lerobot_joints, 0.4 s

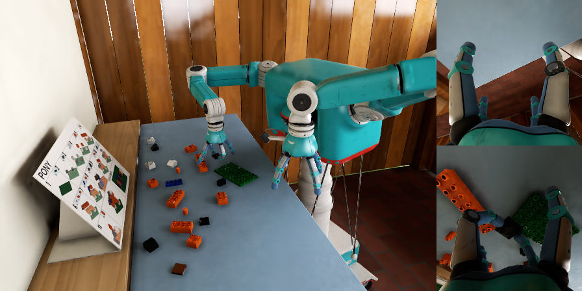R joints 84 52 -80 118 85 -81 -8, 395 -151 50, 0 -1 -100, -5 100 -1, 27, tips 0 -20 110, 76 0 121, 0 20 110, -83 0 119. L joints 134 87 -122 118 -65 76 -45, 399 341 210, 0 0 -100, 0 -100 0, 126, tips 0 73 123, 73 0 123, 0 -73 123, -73 0 123. Torso joints 305. Base. Camera 886 891 651, -39 -81 -43, -89 45 -5
{"right_j1.pos": 84.5, "right_j2.pos": 51.5, "right_j3.pos": -80.1, "right_j4.pos": 118.2, "right_j5.pos": 85.3, "right_j6.pos": -80.7, "right_j7.pos": -8.3, "right_grip.pos": 21, "right_thumb_x.pos": 0.0, "right_thumb_y.pos": -20.2, "right_thumb_z.pos": 110.4, "right_index_x.pos": 75.6, "right_index_y.pos": 0.0, "right_index_z.pos": 121.5, "right_middle_x.pos": 0.0, "right_middle_y.pos": 19.7, "right_middle_z.pos": 110.4, "right_ring_x.pos": -83.3, "right_ring_y.pos": 0.0, "right_ring_z.pos": 118.6, "left_j1.pos": 134.2, "left_j2.pos": 86.9, "left_j3.pos": -122.4, "left_j4.pos": 118.2, "left_j5.pos": -64.7, "left_j6.pos": 75.8, "left_j7.pos": -45.5, "left_grip.pos": 100, "left_thumb_x.pos": 0.0, "left_thumb_y.pos": 72.7, "left_thumb_z.pos": 123.1, "left_index_x.pos": 72.8, "left_index_y.pos": 0.0, "left_index_z.pos": 123.1, "left_middle_x.pos": 0.0, "left_middle_y.pos": -72.8, "left_middle_z.pos": 123.1, "left_ring_x.pos": -72.8, "left_ring_y.pos": 0.0, "left_ring_z.pos": 123.1, "t1.pos": 304.7, "forward.pos": 0.0, "left.pos": 0.0, "turn_left.pos": 0.0}

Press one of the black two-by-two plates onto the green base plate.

{"right_j1.pos": 83.5, "right_j2.pos": 44.3, "right_j3.pos": -82.4, "right_j4.pos": 119.1, "right_j5.pos": 80.8, "right_j6.pos": -80.1, "right_j7.pos": -9.4, "right_grip.pos": 10, "right_thumb_x.pos": 0.0, "right_thumb_y.pos": -7.2, "right_thumb_z.pos": 101.8, "right_index_x.pos": 75.2, "right_index_y.pos": 0.0, "right_index_z.pos": 121.6, "right_middle_x.pos": 0.0, "right_middle_y.pos": -1.3, "right_middle_z.pos": 95.6, "right_ring_x.pos": -85.5, "right_ring_y.pos": 0.0, "right_ring_z.pos": 116.6, "left_j1.pos": 134.3, "left_j2.pos": 86.9, "left_j3.pos": -122.4, "left_j4.pos": 118.3, "left_j5.pos": -64.7, "left_j6.pos": 75.8, "left_j7.pos": -45.5, "left_grip.pos": 100, "left_thumb_x.pos": 0.0, "left_thumb_y.pos": 72.7, "left_thumb_z.pos": 123.1, "left_index_x.pos": 72.8, "left_index_y.pos": 0.0, "left_index_z.pos": 123.1, "left_middle_x.pos": 0.0, "left_middle_y.pos": -72.8, "left_middle_z.pos": 123.1, "left_ring_x.pos": -72.8, "left_ring_y.pos": 0.0, "left_ring_z.pos": 123.1, "t1.pos": 304.7, "forward.pos": 0.0, "left.pos": 0.0, "turn_left.pos": 0.0}
